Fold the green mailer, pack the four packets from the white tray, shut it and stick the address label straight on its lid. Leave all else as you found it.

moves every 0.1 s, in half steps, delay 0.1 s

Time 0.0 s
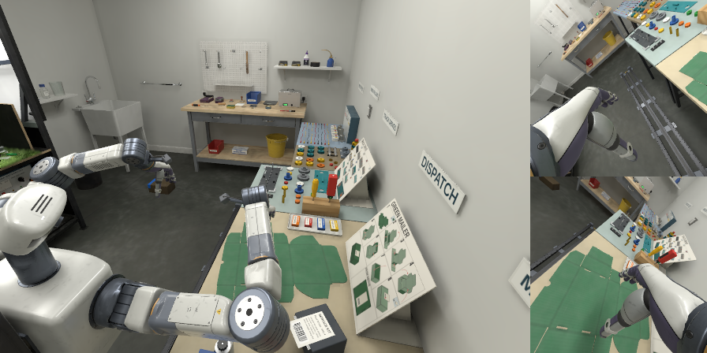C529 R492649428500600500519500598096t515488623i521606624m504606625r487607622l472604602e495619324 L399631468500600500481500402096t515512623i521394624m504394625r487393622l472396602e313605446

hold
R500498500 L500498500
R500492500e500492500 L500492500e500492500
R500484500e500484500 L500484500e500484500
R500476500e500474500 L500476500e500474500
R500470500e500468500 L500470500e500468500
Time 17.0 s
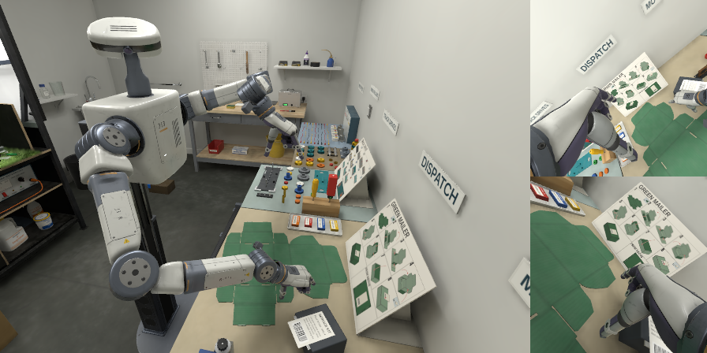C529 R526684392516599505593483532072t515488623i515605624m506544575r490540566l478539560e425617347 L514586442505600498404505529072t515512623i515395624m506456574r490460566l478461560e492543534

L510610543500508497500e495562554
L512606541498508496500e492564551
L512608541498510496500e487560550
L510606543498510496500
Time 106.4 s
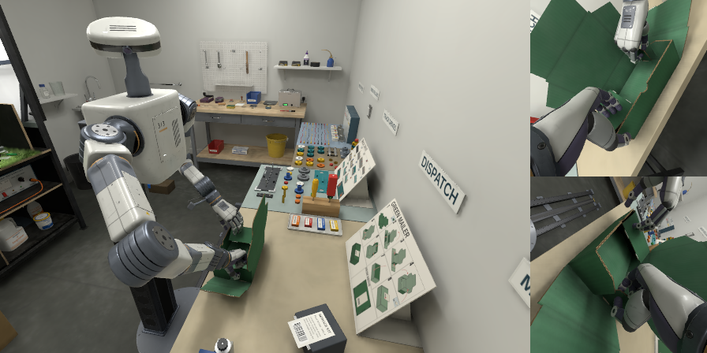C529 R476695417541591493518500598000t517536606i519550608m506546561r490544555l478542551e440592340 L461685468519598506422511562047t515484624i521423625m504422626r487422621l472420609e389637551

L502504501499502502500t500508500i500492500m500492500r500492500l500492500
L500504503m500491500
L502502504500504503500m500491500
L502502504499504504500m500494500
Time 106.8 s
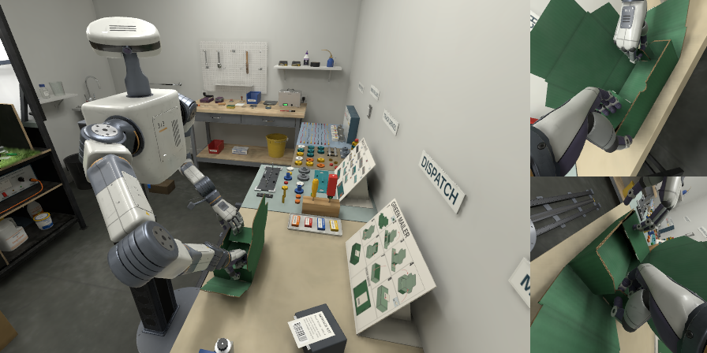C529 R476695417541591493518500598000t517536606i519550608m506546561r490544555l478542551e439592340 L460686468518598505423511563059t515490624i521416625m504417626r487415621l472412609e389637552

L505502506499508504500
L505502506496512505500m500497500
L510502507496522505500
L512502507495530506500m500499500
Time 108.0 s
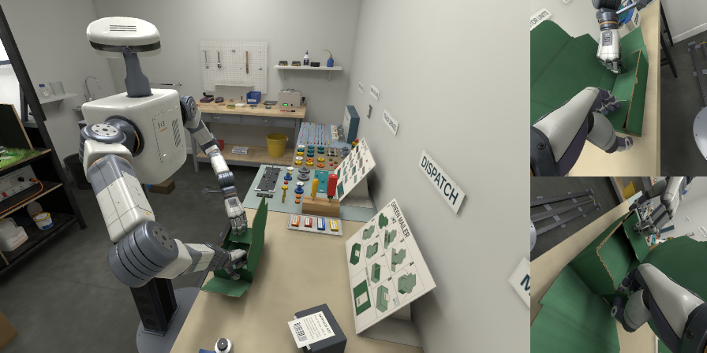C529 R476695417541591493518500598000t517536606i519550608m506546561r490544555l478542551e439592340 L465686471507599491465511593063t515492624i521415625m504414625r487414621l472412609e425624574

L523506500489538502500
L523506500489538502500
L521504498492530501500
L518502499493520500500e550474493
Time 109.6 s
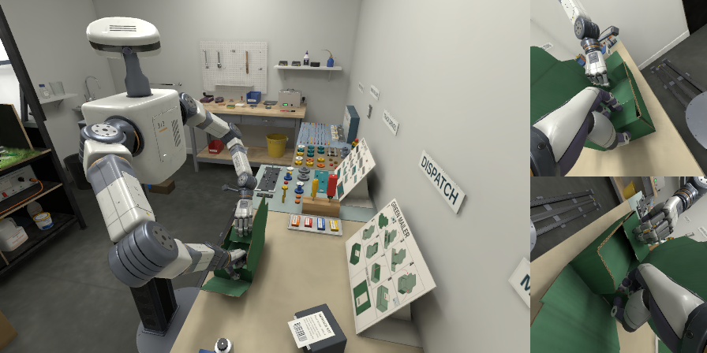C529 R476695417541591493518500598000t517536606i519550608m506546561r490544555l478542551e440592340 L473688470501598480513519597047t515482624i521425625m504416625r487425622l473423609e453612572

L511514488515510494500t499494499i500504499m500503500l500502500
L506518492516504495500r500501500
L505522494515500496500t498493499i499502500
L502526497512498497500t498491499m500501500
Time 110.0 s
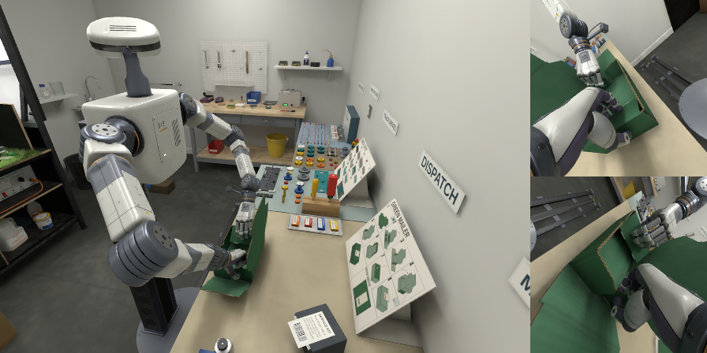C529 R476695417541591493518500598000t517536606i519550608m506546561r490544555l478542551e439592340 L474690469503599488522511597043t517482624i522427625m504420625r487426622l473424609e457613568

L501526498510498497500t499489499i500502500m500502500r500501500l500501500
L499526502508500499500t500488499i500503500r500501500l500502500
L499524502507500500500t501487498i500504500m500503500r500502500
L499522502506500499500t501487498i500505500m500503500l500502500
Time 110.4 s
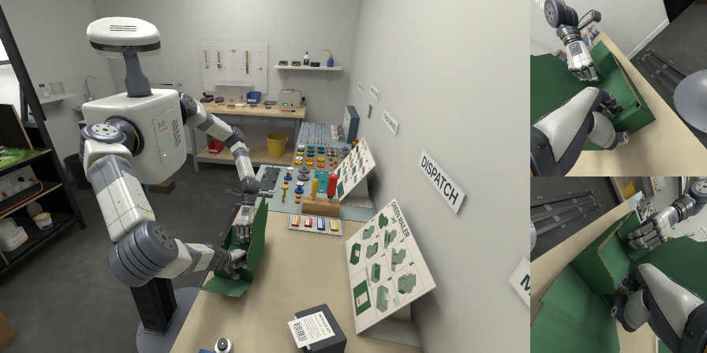C529 R476695417541591493518500598000t517536606i519550608m506546561r490544555l478542551e439592340 L475694469505600496521503598039t515479624i521429625m504422625r487428622l473425609e458614565

L500518500t501487497i500506499m500504499r500502500l500503500
L498514499503500500500t501486497i500507499m500504499r500502500l500503500
Lt501486497i500506499l500503500
Lt501485497i500505499m500503500r500502500
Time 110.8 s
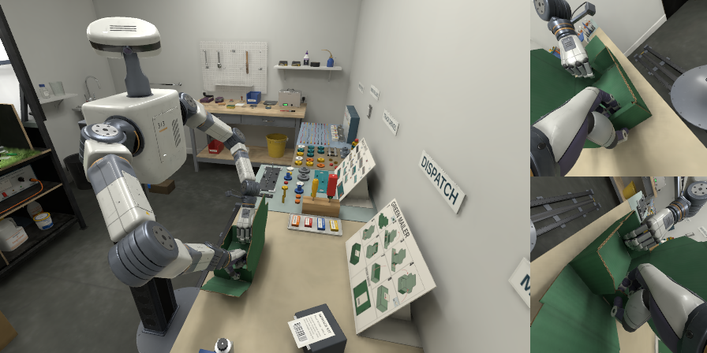C529 R476695417541591493518500598000t517536606i519550608m506546561r490544555l478542551e439592340 L475697470505600499521500598029t515474623i521434624m504426624r487430622l472429609e458615564

Lt502484496i500505499m500503500r500502500l500502500
Lt502482496i500506499m500503500r500502499
Lt502481495i499507499r500502499
L498504496i499508498r500502500
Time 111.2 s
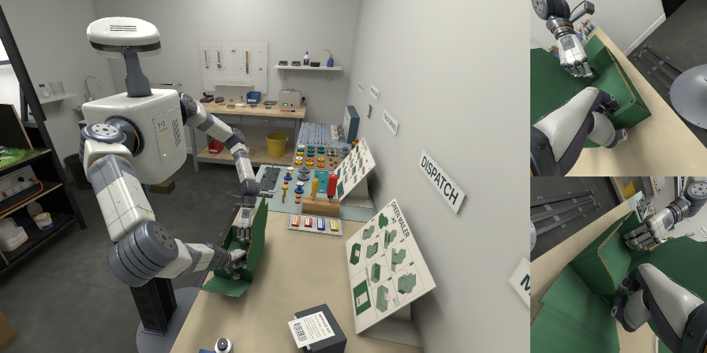C529 R476695417541591493518500598000t517536606i519550608m506546561r490544555l478542551e439592340 L475697470506600500521499598026t515473623i521435624m504430624r487432621l472431609e458615564

L497506498496500502500t502480494m500501500
L498506499493500502500t503479493i500510497r500501500
L500506503490500503500t503478493m500501499r500502500
L499506504489500502500t503478493i500511497
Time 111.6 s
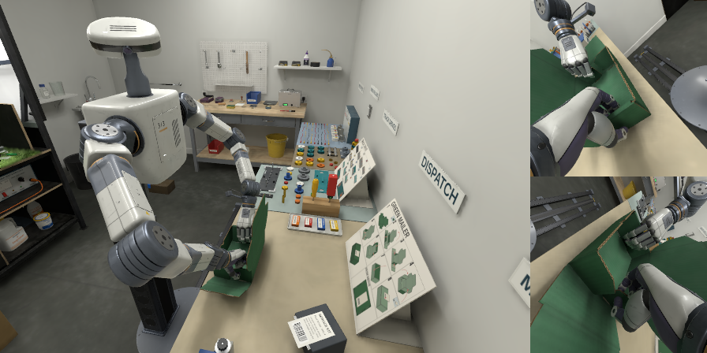C529 R476695417541591493518500598000t517536606i519550608m506546561r490544555l478542551e439592340 L475697471505600498521501598024t515472623i521434625m504431624r487434621l472431609e458615565

L499506504488500503500t503478493i499512497m500501500r500503499
L499506504489500504500t503476492i499516496m500504500r500504499l500503500
L500506503490500503500i499517495
L500504503490500503500t504476491i500519494m500505499r501505499l500503500
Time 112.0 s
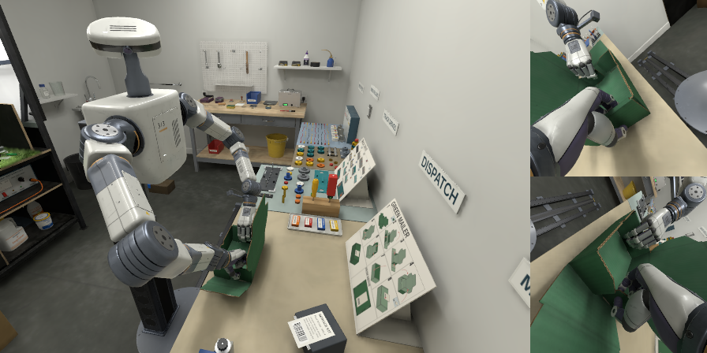C529 R476695417541591493518500598000t517536606i519550608m506546561r490544555l478542551e439592340 L476697472503599490522509597021t515468623i521433625m504432624r487434621l472432609e456614567

L500504503490500503500t504475490i500520493
L502504504490500503500t504475490m500505498r501506498
L500504503492500501500t504475490i499519493m500505498r500506498
L499504502499498502500t504474490i499520493m500506498l500502500e502496501
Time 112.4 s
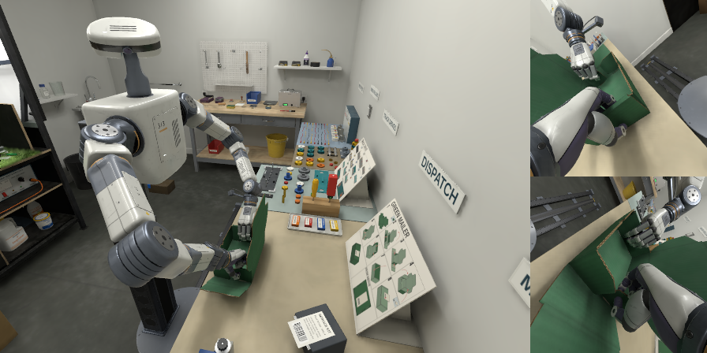C529 R476695417541591493518500598000t517536606i519550608m506546561r490544555l478542551e439592340 L476697472502599484522515596015t515465622i522436625m504435624r488436621l472435609e455614568

L497504498506498499500t503475490i499519493r500505499e512492497
L496504495514500498500t504475489i498519493m500505499l500502500
L496506492518500496500t503476489i498518493m500505499r500504499l500503500
L498506493518498496500t504475488r500504499
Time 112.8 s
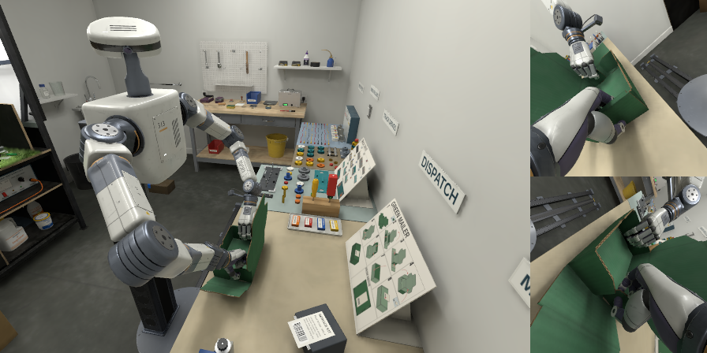C529 R476695417541591493518500598000t517536606i519550608m506546561r490544555l478542551e439592340 L476698473503599487522512597004t516460621i522442624m504440622r488440620l472437609e456613568

L499508494514498498500t504473487i499519492
L499508494508500499500t505470485i498520491m500505498r501504499l500502500
Lt505469484i499521491
Lt505468483
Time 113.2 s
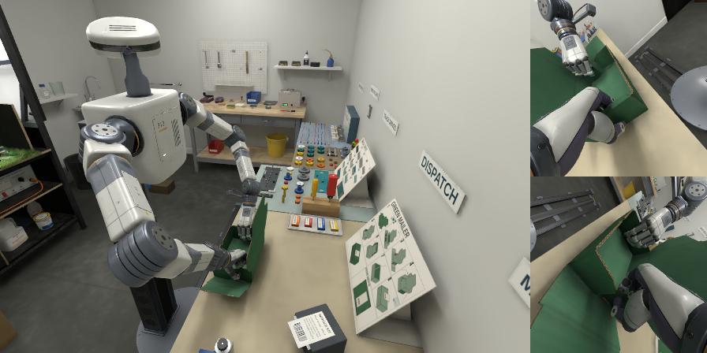C529 R476695417541591493518500598000t517536606i519550608m506546561r490544555l478542551e439592340 L476698473505600497522502598004t515461622i519443624m504441622r488441620l472440609e459613566

Lt506467482i501522490m501505498r500504499
L502508497
Lt504478490i502514494m500503499r500502499
Lt499496499i496504499m499500500r500500499
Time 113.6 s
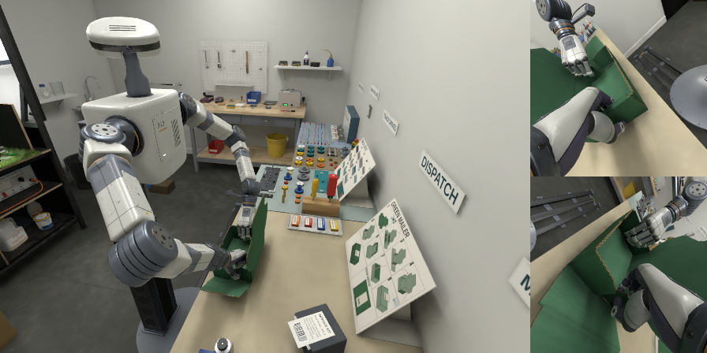C529 R476695417541591493518500598000t517536606i519550608m506546561r490544555l478542551e439593340 L476697473505600497522502598004t516461622i522443624m504442622r488442620l472441609e459613566

Lt498502500i494498500m499498500r500498500l500498500
Lt499503500i496496500m500496500r500496500l500496500
Lt499509500i498491500m500491501r500491501l501491500
Lt500515501i500486500m500489502r500489501l500487500
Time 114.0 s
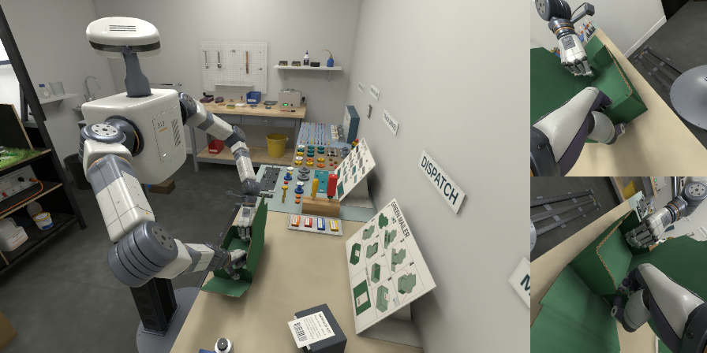C529 R476695417541591493518500598000t517536606i519550608m506546561r490544555l478542551e439593340 L476698473505600497522502598009t514464623i516441625m503440622r488440620l472439609e459613566

Lt501515501i503489500m500492502r500490501l500490500
Lt501508502i503494501m500495502l500493500
Li504498501
hold
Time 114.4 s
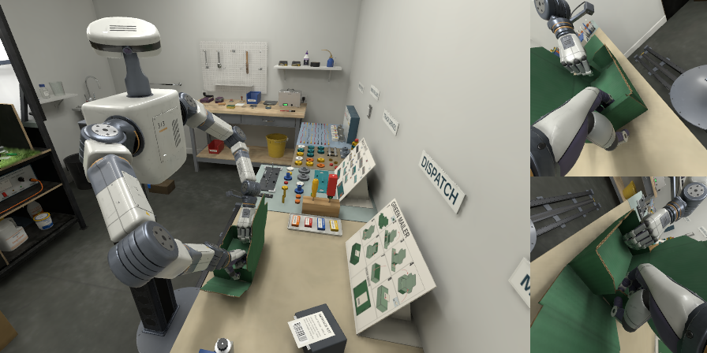C529 R476695417541591493518500598000t517536606i519550608m506546561r490544555l478542551e439592340 L476698473505600497521502598036t515479624i518428625m503429624r488428621l472426609e459613566

hold
L502498501m501499500
L502488501
L502466501
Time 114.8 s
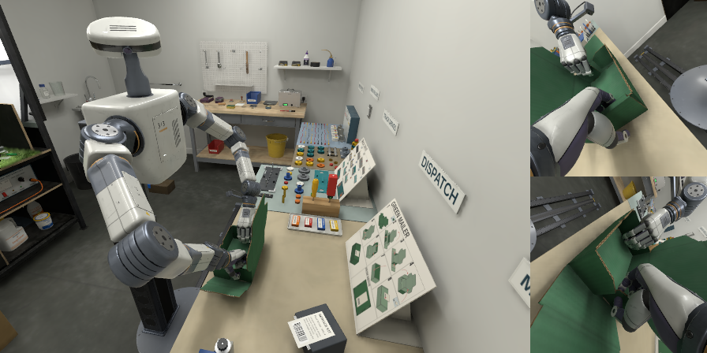C529 R476695417541591493518500598000t517536606i519550608m506546561r490544555l478542551e439592340 L475698473505600497521502598036t515479625i521427626m504428625r488427621l472425609e458613566

L502446501502496501500
L504434501500490503500
L508434503502482504500
L510444503502472507500
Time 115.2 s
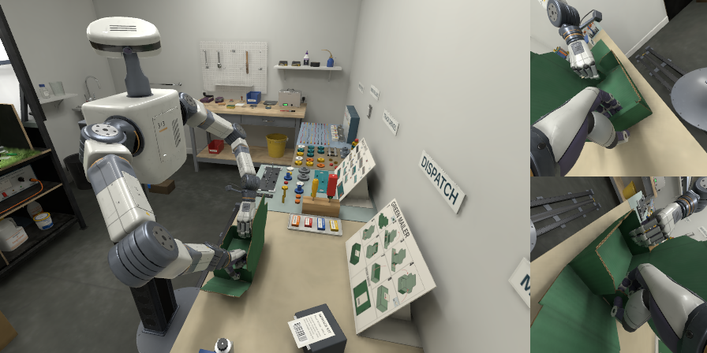C529 R476695417541591493518500598000t517536606i519550608m506546561r490544555l478542551e439592340 L476689473505600498519501598037t515479625i521427626m504427625r488427621l472425609e459610569

L508460506504464508500
L504474508502460507500
L500486510500458503500
L497494510499458502500
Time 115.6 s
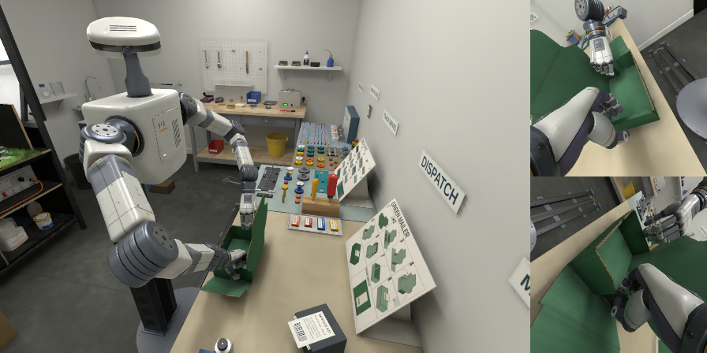C529 R476695417541591493518500598000t517536606i519550608m506546561r490544555l478542551e439592340 L477680474501600500496500600037t515479625i521427626m504427625r488427621l472425609e456607573

L496498512500458500500
L494502511500458500500
L494510508500462500500
L496516505500470500500
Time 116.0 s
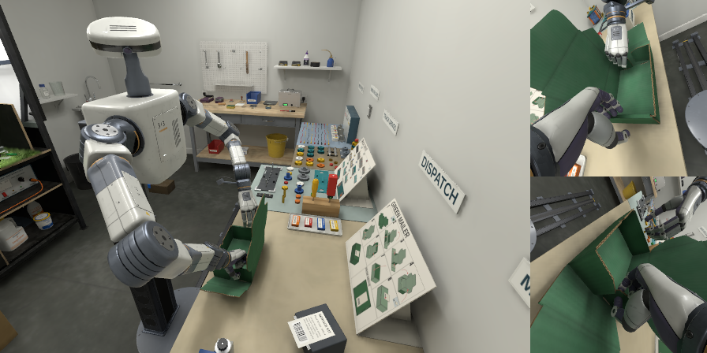C529 R476695417541591493518500598000t517536606i519550608m506546561r490544555l478542551e439592340 L476679476500600500468500595037t515479625i521427626m504427625r488427621l472425609e448610576

L499522504500478500500
L500528503
L500528503
L499528502
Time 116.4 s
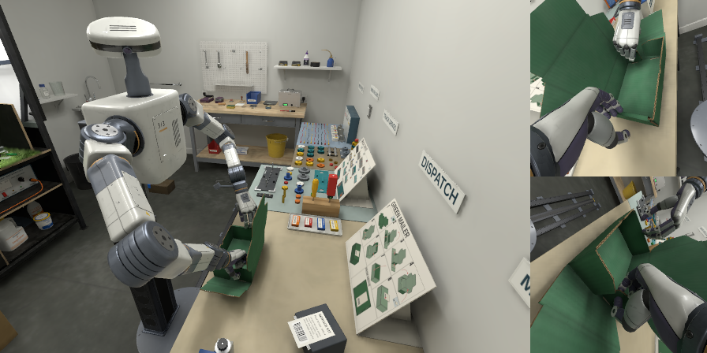C529 R476695417541591493518500598000t517536606i519550608m506546561r490544555l478542551e439592340 L476682477500600499453501588035t515479625i521427625m504430624r488427621l472425609e443614576

L498528503m500495503
Lm499493505
hold
Lm499491506
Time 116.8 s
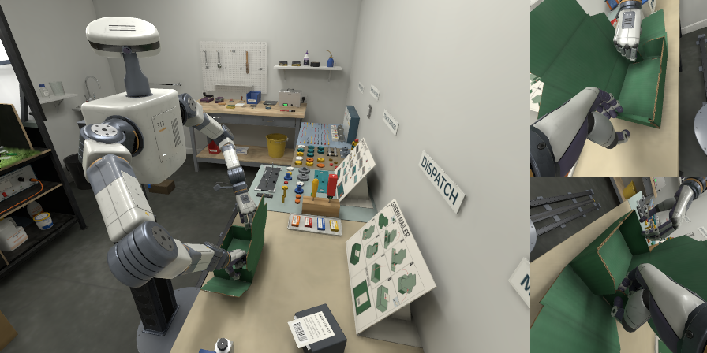C529 R476695417541591493518500598000t517536606i519550608m506546561r490544555l478542551e439593340 L476683476502600498453503588034t515479625i521427625m504433621r488427621l472425609e442615575

Lm500489507
R503502500500500500500 Lm500488507
Li500501500m500486508
Lm500485508
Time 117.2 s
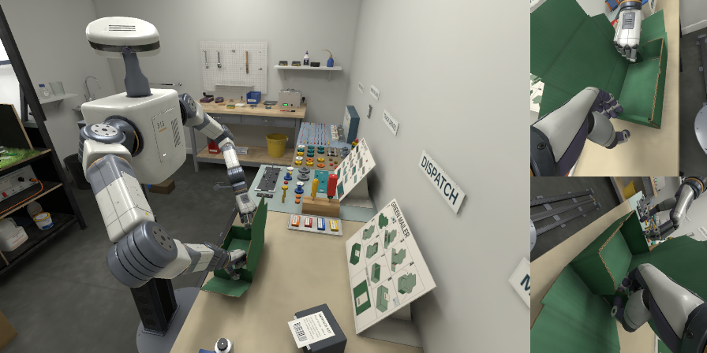C529 R476695417541591493518500598000t517536606i519550608m506546561r490544555l478542551e439593340 L476683476502600498453503588034t515479625i521427626m504433622r488427621l472425609e442615576

Lm500483508
R503502500500500500500 L497528508m499482507
Lm500480506
Li499503499m500479506
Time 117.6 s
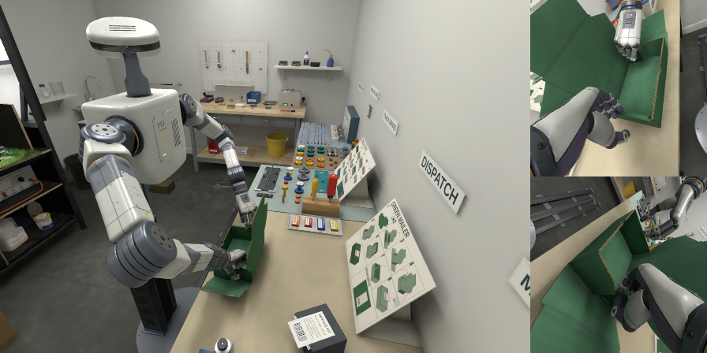C529 R476695417542591492518500598000t517536606i519550608m506546561r490544555l478542551e439593340 L476683477503600498453503588034t515479625i522425626m504433624r488427621l472425609e442615576

Lm500478506
Li499504499m501477505
Rt501514492i503487490m500500501 Lm501475505
Rt500501499i500499499 Lm501474505
Rt500498500i500502501 Li499505499m501474505
Rt500496500i500504501 L496526502m501473505
Rt500491500i499513500m500500502r500499502l500499501 Li499507500m501472505
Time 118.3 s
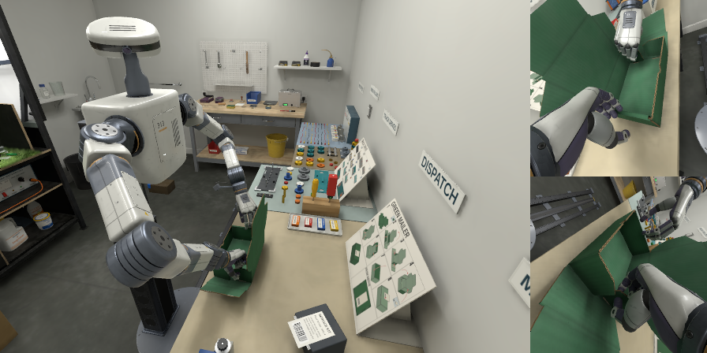C529 R476695417542591493518500598000t517534606i519551609m506546561r490544555l478542551e439593340 L476683477503600498453503588035t515479625i521425625m504432624r488427621l472425609e442615576

Rt499482500i497523499m500498507r500499504l500499503 Lm501472505
Rt498486501i497518499m500497509r500498507l501498506 Li499508499m502471504
Rt500493500m500498508r500499504l501499504 Li499509499m502470504
Rt501501499m500500506 Lm502469504
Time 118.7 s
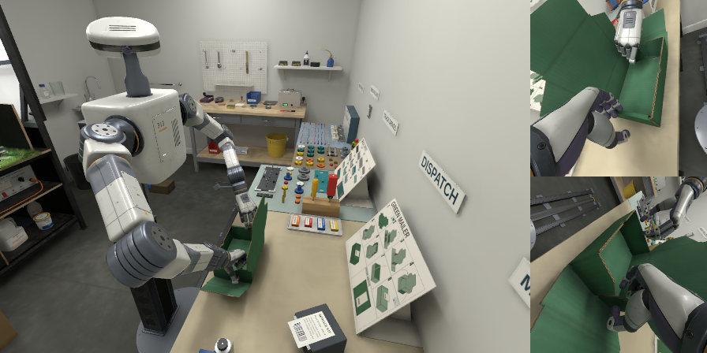C529 R476695417542591493518500598025t516518607i517572608m506543570r490541561l478540556e439593340 L476683477503600498453503588036t515479625i522425626m504432624r488427621l472425609e441615576

Rt501503499r500500502l500500502 Li498510499m502469504
R501494498500500503500m500500502 Lm502468504
R498480499502498504500r500500502 Li498511498
R494458498r500500502l500500502 Li498512498m502467504
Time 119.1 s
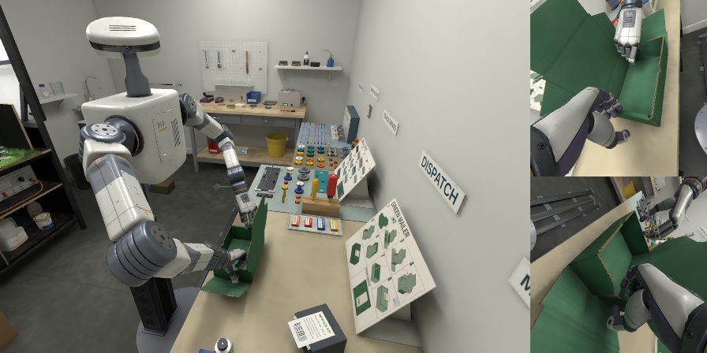C529 R475694417541591493517500598023t517521606i516573608m506544574r490541563l478540557e439591340 L476683477502600498453503588036t515479625i521424626m504431624r488427621l472425609e441615576

R486430495502500504500 Li498513497m502467503
R483420490505506504500l501500501e480442467 Lm502466503
R480434483511512506500r500499501l501499501e453464460 Li498514498m502465503
R478460473517520510500 Li498514498
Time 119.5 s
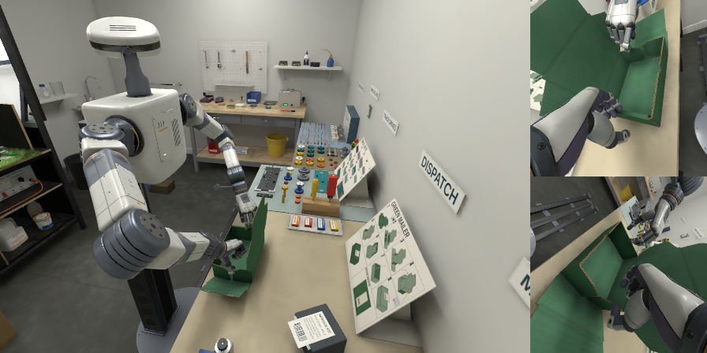C529 R472681416539592494520498598022t517521606i516573608m506544574r490541565l478540559e438583336 L476683477502600498453503588036t515479625i521424625m504431624r488427621l472425609e441615576

R478476469523524512500 Li498515498m502464503
R478486466525528514500 Li498516497
R476492465525528514500 Li498517497m503464503
R478492463525528514500 Lm503463503
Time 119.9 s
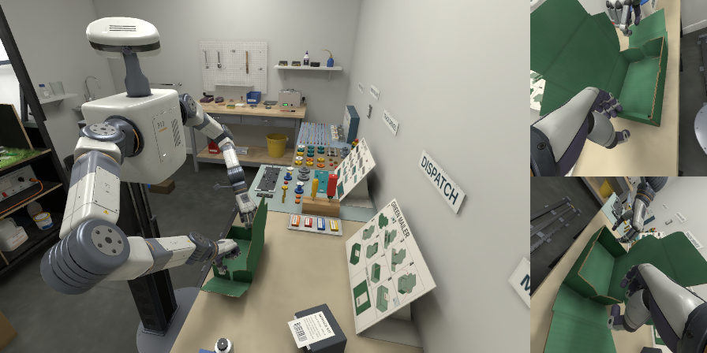C529 R466676410530595504539484591022t517521606i516573608m506544574r490541566l479539560e419583326 L476683477502600498452503588036t515479625i521424626m504431624r488427621l472425609e441615576

R476490462528528513500 Li498518497
R476490465526528512500
R476492465525528514500 Li498519497
R480492467523526512500 Li498520496
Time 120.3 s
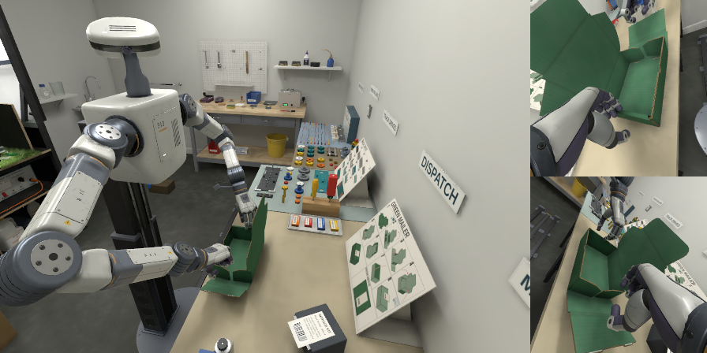C529 R461674405524596514555475580022t517521606i516573608m506544574r490541566l479539560e404584323 L476683477502600498452503588036t515479625i521424626m504431624r488427621l472425609e441615576

R483494470520522510500
R486496475517518508500 Lm504463503
R487496478516518509500 Li498521495
R488496479516518509500 Li498522495
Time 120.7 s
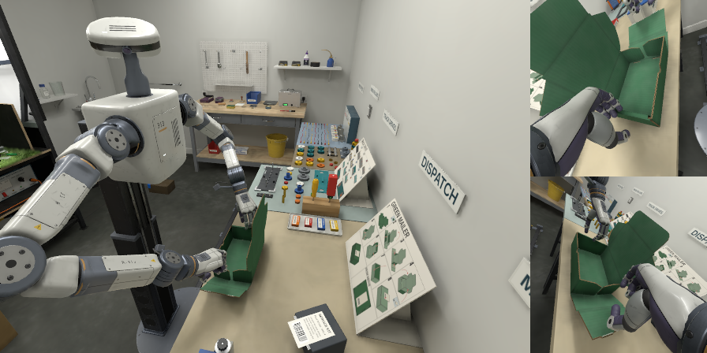C529 R457672400520595523568469567022t517521606i516573608m506544574r490541566l479539560e389586323 L476683477502600498452503588036t515479625i521424626m504431624r488427621l472425609e441615576

R488496479514516508500
R488498479514516508500 Li498522495
R487496478517518508500 Li498523495
R483494472520522510500 Li498523494
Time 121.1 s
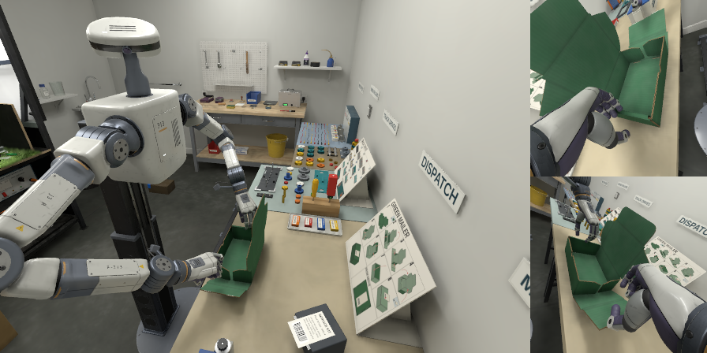C529 R454671396518594530576468556022t517521606i516573608m506544574r490541566l479539560e379586324 L476683477502600498452503588036t515479625i521425626m504431624r488427621l472425609e441615576

R480494467522524511500 Li498524494
R478496466523526512500
R478500463524528511500
R480510463527526510500 Li498525494m505463503
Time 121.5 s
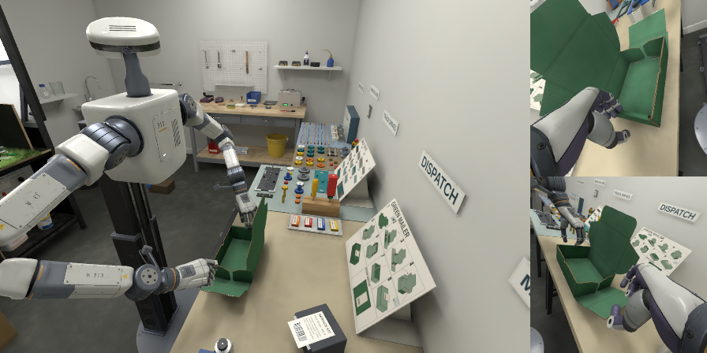C529 R449670391517589542587467537022t517521606i516573608m506544574r490541566l479539560e367587327 L476683477502600498452503588036t515479625i521425626m504432624r488427621l472425609e441615576

R482520464530524507500
R484528465534524505500e454534535 Li498526493
R484532468534524505500
R484534468534524505500
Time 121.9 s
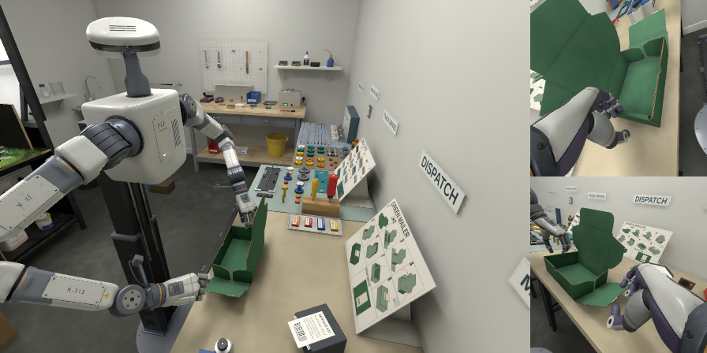C529 R445673384521580556593466514022t517521606i516573608m506544574r490541566l479539560e355591333 L476683477502600498452503588035t515479625i521425626m504432624r488427621l472425609e441615576

R484534468532524504500 Li498527493
R486534469532522504500
R487532470530520503500 Li498527492
R491526476525516504500 Li498528492
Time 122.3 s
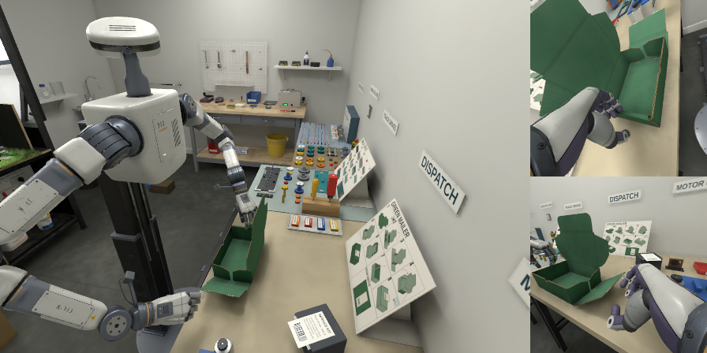C529 R442679379529566569594468492022t517521606i516573608m506544574r490541566l479539560e350598340 L476683477502600497452503588035t515479625i521425626m504432624r488427621l472425609e441615576

R495518484516512502500
R499510492508506503500
Li499529492m506462503
hold
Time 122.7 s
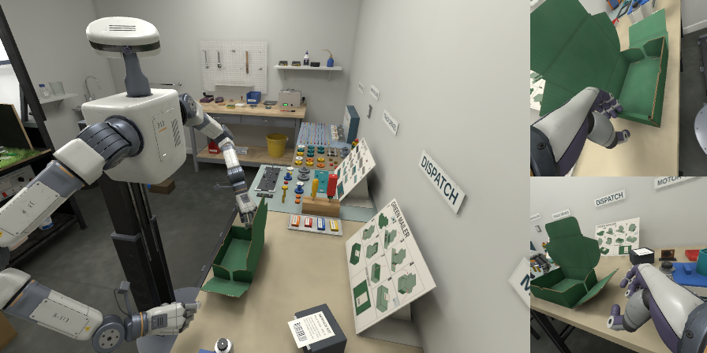C529 R440681376533560573594470482022t517521606i516573608m506544574r490541566l479539560e348602343 L476683477502600497452503588035t515479625i521426625m504432624r488427621l472425609e441615576

R503502500500500500500 Li498529491
hold
Li497529491
Rt500499502i500501502m500500501r500500501 Lm505462503
Rt501494510i500509511m499501514r500499506l501499502
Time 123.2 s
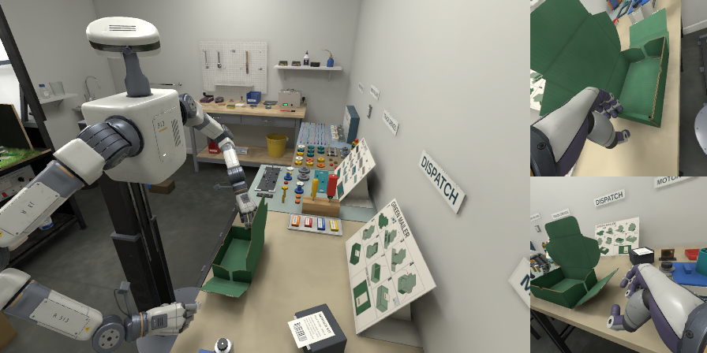C529 R440681376533560573594470482022t517521606i516573608m506544574r490541566l479539560e348602343 L476683477502600497452503588035t515479625i522426626m504432624r488427621l472425609e441615576

Rt502483516i501521516m498513534r499503529l501498516
Rt499473515i502528513m498542547r498531552l499512539
Rt500474507i505521505m499554535r496556548l493544545
Rt498484500m500547516r499556526l493563526
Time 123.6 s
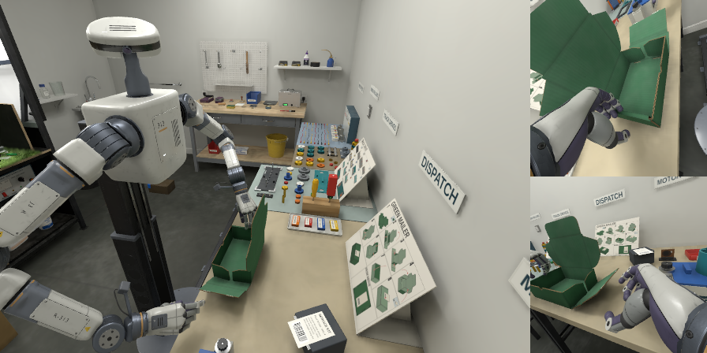C529 R440681376533560573594470482056t518505623i517595625m504556610r489544597l480537579e348602343 L476683477502600497452503588035t515479625i522426626m504432624r488427621l472425609e441615576

Rt498493498i503503499m500526502r499538504l493552503 Lm504462503
Rm500512499r501518498l499524495
Rm500505500r500509498l500507497
Rm500502500l501503499
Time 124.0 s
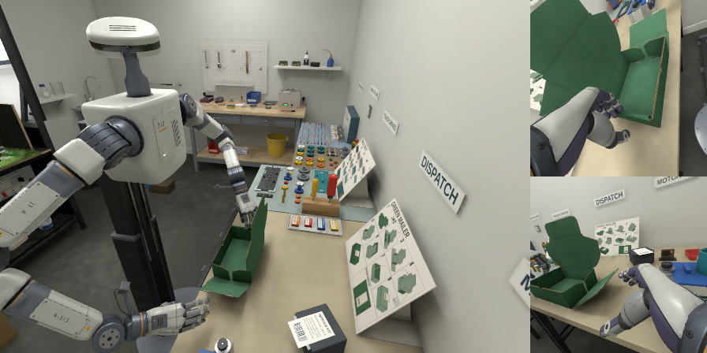C529 R440681376533560573594470482096t515488623i521603625m504605625r487605622l472601604e348602343 L476683477502600497452503588035t515479625i522426626m504432624r488427621l472425609e441615576

Rl500503498 Li498530491
Li497530490
hold
Li498530490
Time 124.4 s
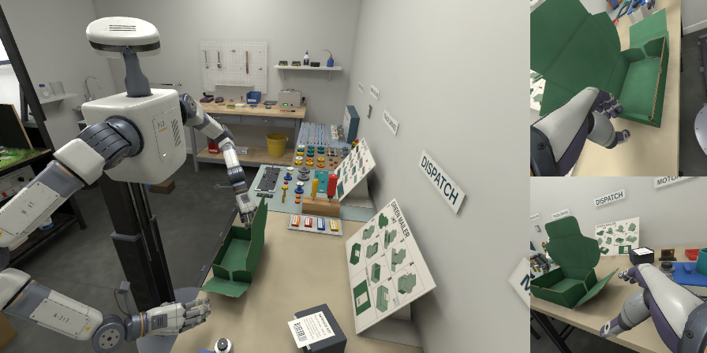C529 R440681376533560573594470482096t515488623i521603625m504606625r487607621l473601604e348602343 L476683477502600497452503588035t515479625i521426625m504432624r488427621l472425609e441615576

hold
Lm506462503
Lm506462503
Lm506462503
hold
Lm506462503
hold
hold
Lm507462503
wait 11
Li498531490m506462503
R503502500t500518502i500489501m500488500r500488500l500489505 Li498531489
R503506500502500501500
